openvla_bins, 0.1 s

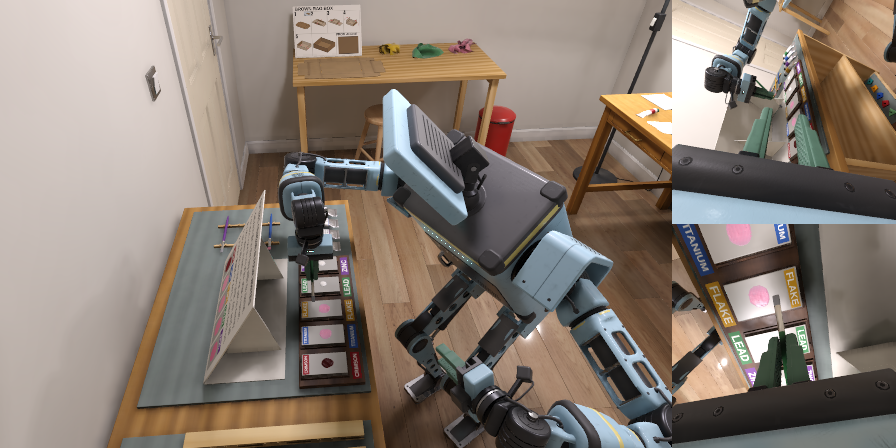R -63 135 1190, 1 78 63, -100 5 -4, 8. L 219 268 907, -42 -39 82, 23 83 51, 28. Base. Camera 972, -1 -78 -63

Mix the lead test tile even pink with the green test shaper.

130 140 110 128 128 128 12 128 128 128 128 128 128 65 128 128 128
